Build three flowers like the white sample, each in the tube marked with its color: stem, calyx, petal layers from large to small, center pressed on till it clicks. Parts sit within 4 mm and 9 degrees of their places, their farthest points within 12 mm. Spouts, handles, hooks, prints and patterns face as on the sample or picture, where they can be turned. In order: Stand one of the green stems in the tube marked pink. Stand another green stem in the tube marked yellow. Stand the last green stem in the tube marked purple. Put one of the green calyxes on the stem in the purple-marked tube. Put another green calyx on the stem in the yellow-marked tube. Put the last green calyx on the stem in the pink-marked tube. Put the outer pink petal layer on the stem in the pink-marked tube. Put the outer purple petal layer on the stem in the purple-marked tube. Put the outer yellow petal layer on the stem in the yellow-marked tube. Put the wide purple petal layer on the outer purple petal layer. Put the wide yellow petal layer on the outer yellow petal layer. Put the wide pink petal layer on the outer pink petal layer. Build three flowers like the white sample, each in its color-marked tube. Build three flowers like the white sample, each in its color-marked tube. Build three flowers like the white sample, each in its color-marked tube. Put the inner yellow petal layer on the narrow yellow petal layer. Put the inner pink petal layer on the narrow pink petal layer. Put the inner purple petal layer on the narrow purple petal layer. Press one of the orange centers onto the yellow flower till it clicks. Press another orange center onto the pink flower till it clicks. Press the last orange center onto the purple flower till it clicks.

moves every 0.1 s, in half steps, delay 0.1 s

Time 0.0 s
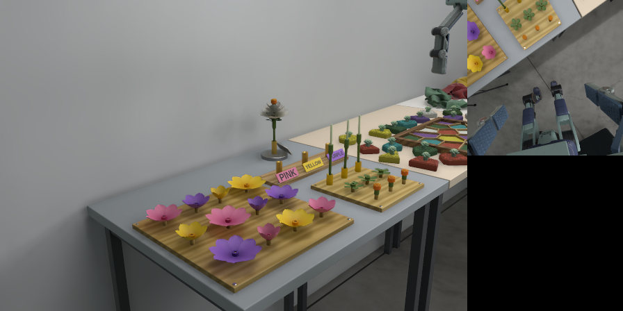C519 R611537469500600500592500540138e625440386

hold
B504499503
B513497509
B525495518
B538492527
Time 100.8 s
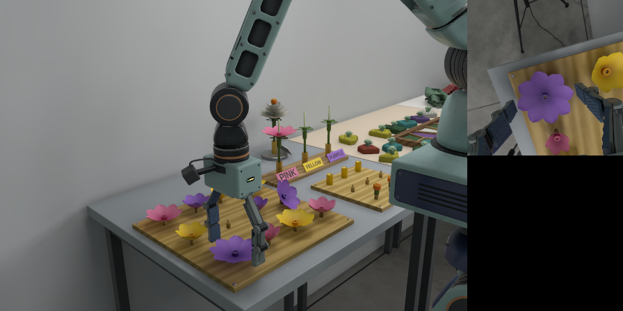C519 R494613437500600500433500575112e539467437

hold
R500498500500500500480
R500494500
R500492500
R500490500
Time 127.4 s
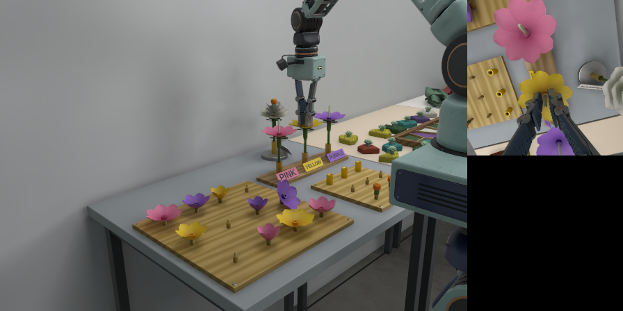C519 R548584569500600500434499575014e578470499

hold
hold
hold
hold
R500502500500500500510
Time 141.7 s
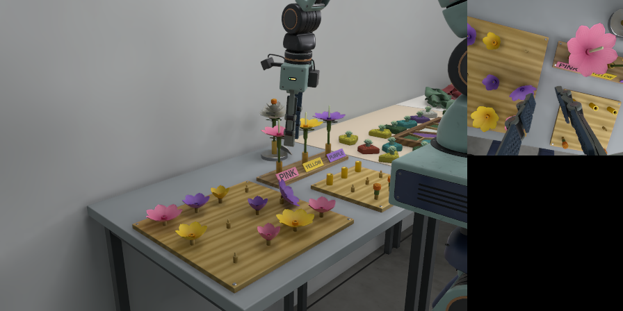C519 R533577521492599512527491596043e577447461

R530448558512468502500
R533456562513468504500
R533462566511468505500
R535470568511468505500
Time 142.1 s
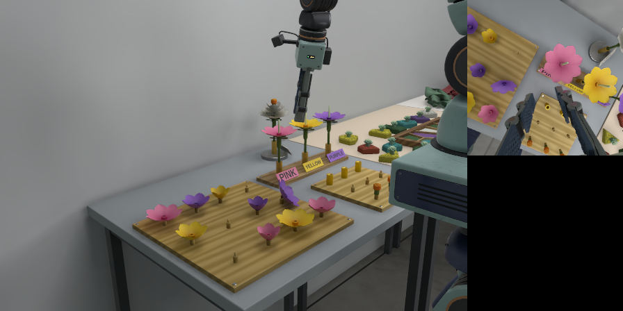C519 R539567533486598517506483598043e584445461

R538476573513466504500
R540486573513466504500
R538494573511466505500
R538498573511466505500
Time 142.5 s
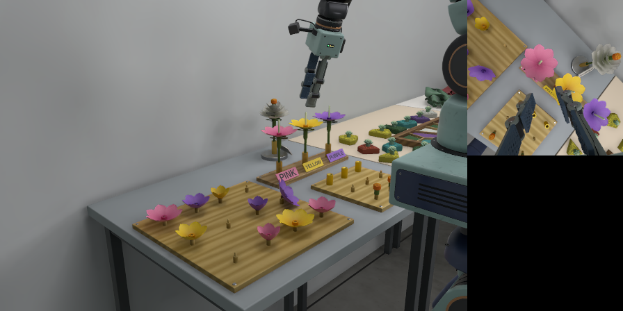C519 R547562548478595521482475595043e589446466

R541502575513466504500
R538506573513466504500
R538508573513468504500
R538510573513468504500
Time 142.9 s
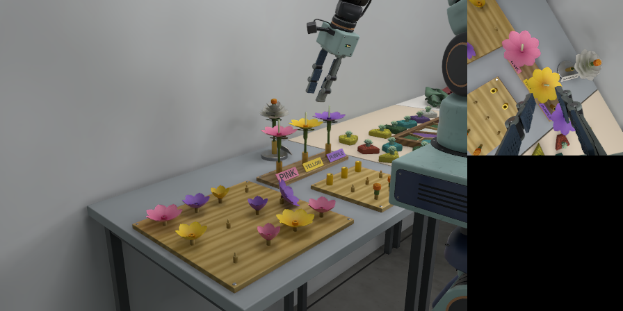C519 R556562565469593522460466585043e594450478

R538510572513468504500
R535510566508476503500e523534551
R530510556506486501500
R520510540504494501500
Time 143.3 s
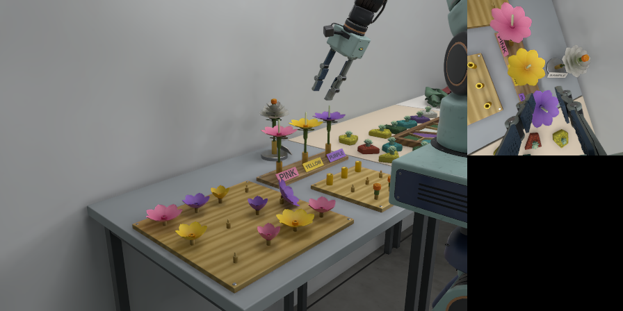C519 R564564581462590521443459571043e601457490

R513506524
R508502513
R503500504
hold
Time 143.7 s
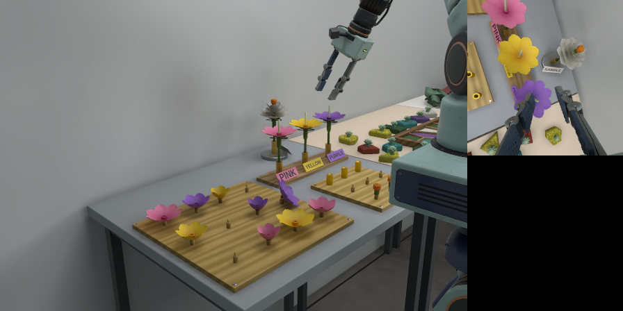C519 R567565587460589522441457569043e603461495

hold
R492500483500500500464
R483500464498502498500
R469502438495512495500
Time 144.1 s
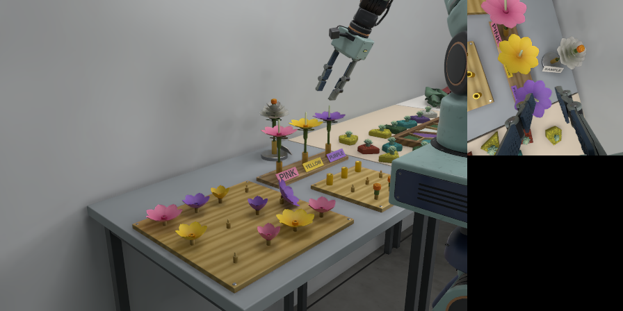C519 R566565584461589522442458569040e602459492

R461504419491520493500
R455508407489524491500
R457510405486528490500
R457516407486528490500
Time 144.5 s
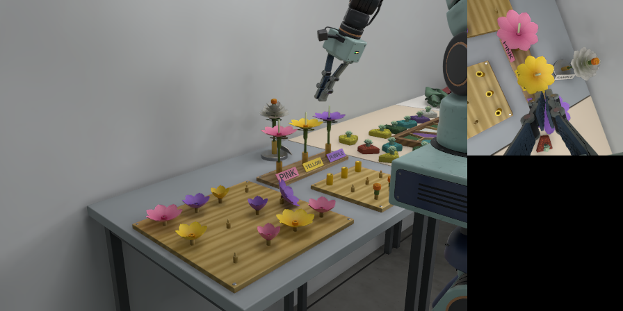C519 R558567566469593521451465580003e594451480

R457518407486526490500
R457524407486528490500
R457528407486528490500
R457532409485528490500
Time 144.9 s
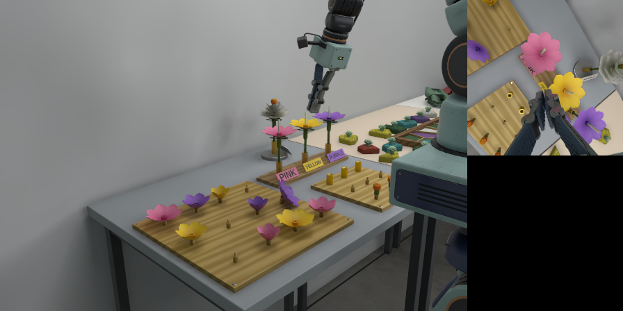C519 R548571546480596518467477592003e586448470

R458536411485530490500
R460542415487528492500
R460546415487528492500
R463550418486528490500
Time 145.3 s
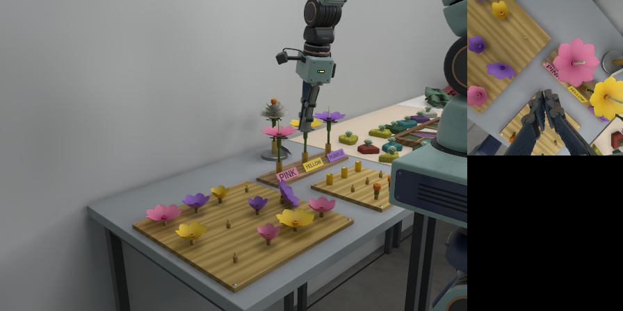C519 R540579528489599511484487598003e579448466

R463556418486528490500e436522493
R463558424489526491500e437526495
R466558430489522493500e443528498
R477548447494514497500e458522502
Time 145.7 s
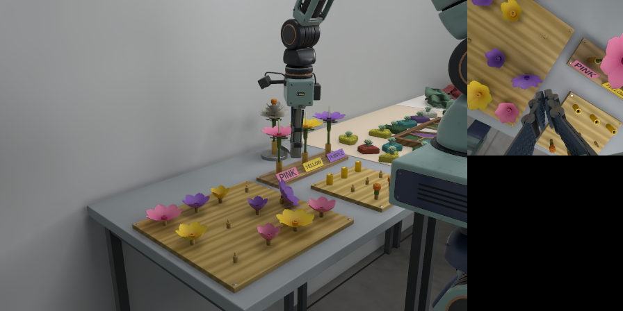C519 R532591511498600504504497600003e566452464

R484534468e474516504
R488530485498500500500
R490532497
R486520504
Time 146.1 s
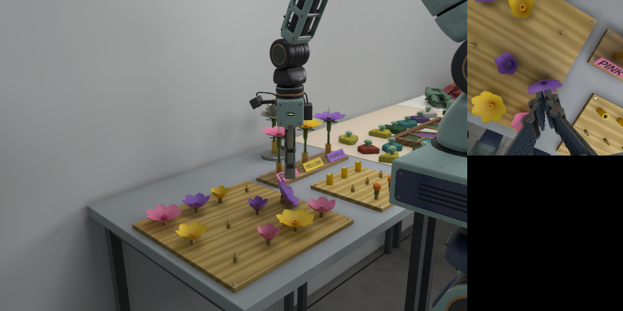C519 R527601502500600500510500599003e557458466

R486506502
R486500500
R486502502
R486504502
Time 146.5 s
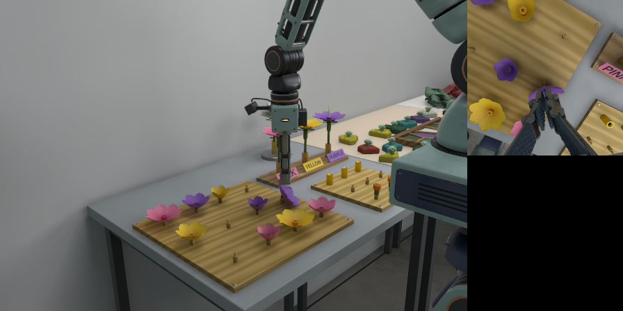C519 R524603503500600500510500599003e555459466

R486504502
R486504502
R488506502
R490508501
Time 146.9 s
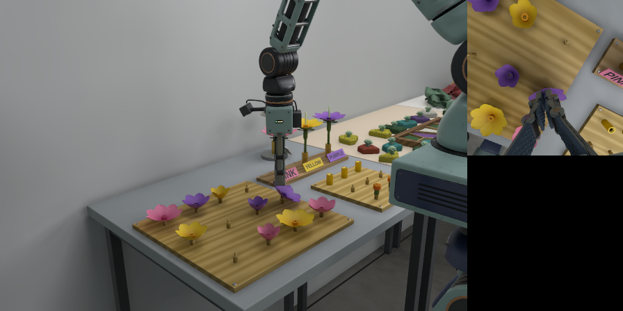C519 R522604503500600500510500599003e554460466

R490508501
R490510501
R492510501
R498502500
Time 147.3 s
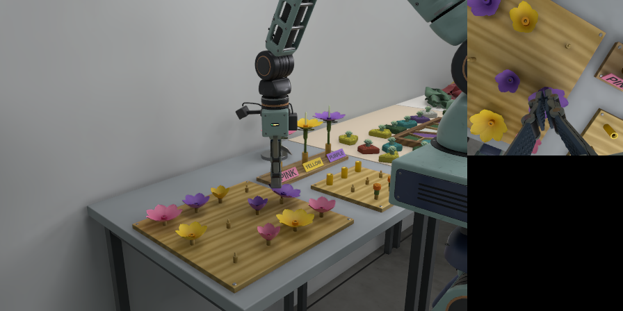C519 R519606503500600500510500599003e551463467

R506492499
hold
hold
hold
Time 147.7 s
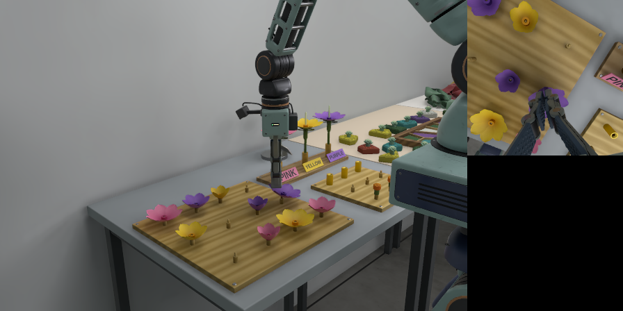C519 R520605503500600500510500599003e552462467

hold
R506504499
R510510499
R514512498
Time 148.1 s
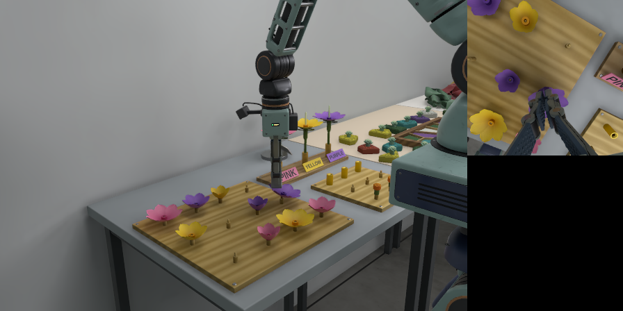C519 R521606503500600500510500599003e552462468

R514512498
R514510498
R510508499
R504506499
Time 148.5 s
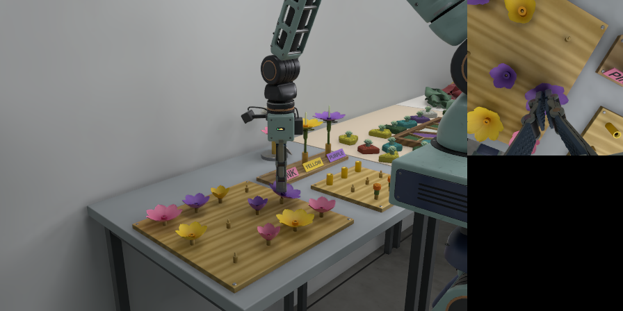C519 R523608503500600500510500599003e552462469

R500504500
R496502501
hold
R494502501
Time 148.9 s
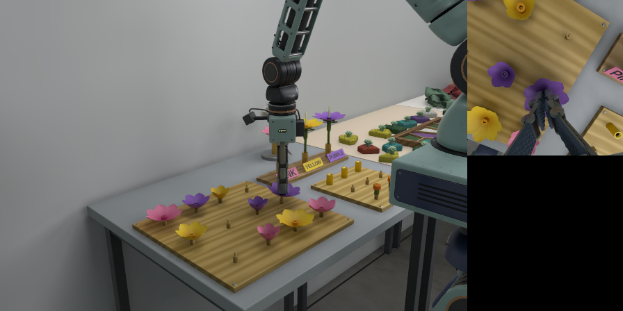C519 R523609503500600500510500599003e552463469

R494500501
R494498501
R498492500
R502482500
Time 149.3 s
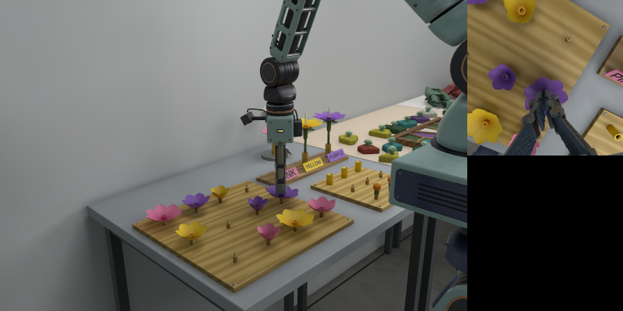C519 R522609503500600500510500599003e552463469

R502476500
R502484500
hold
hold
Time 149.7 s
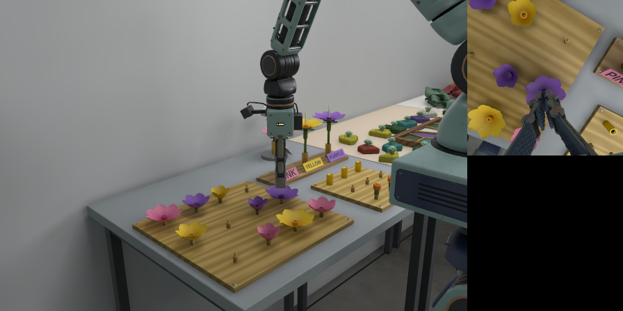C519 R523605503500600500510500599003e554461467

R500500500
hold
hold
hold
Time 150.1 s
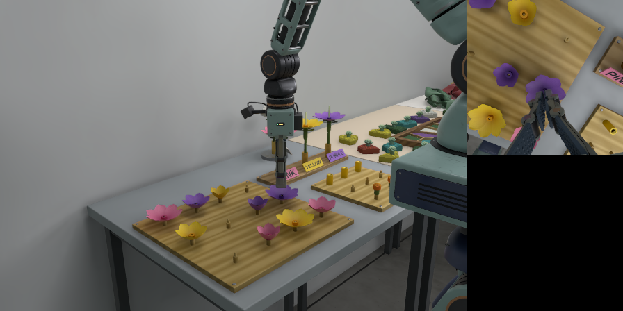C519 R523605503500600500510500599003e554461467

hold
hold
hold
hold
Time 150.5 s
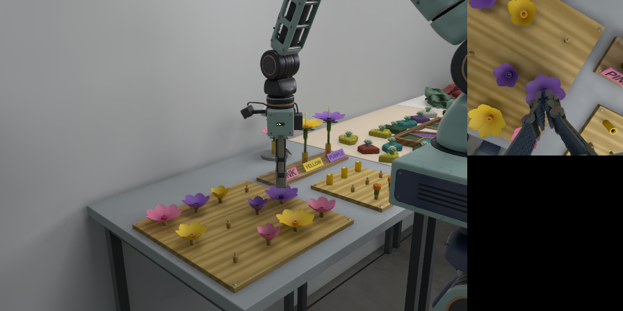C519 R523605503500600500510500599003e554461467

hold
hold
hold
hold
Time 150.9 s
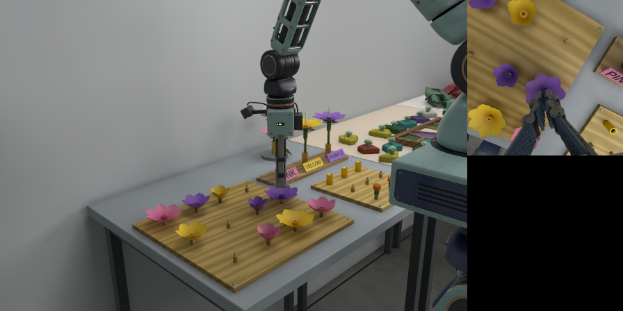C519 R523605503500600500510500599003e554461467

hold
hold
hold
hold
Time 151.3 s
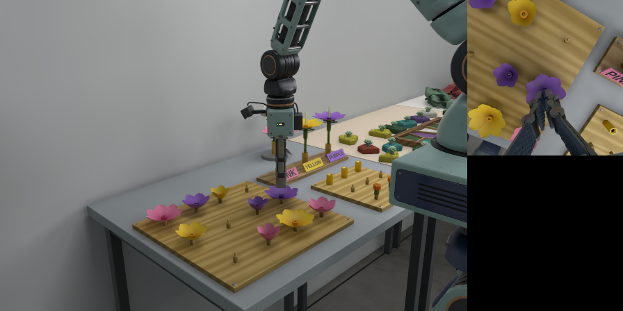C519 R523605503500600500510500599003e554461467

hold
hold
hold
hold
